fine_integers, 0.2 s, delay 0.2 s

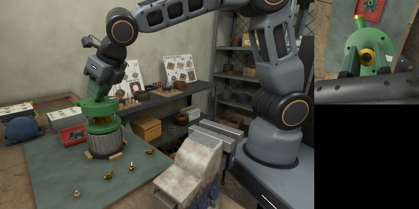R 568 -142 1128, 39 -34 -86, -68 -73 -2, 29. Base. Camera 546 368 1259, -26 -90 -34, -96 29 -2
56767,-14233,112826,26647,-10529,7449,2853,0,0,0

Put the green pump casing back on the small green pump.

56708,-14194,112239,26643,-10535,7466,135,-1,2,1
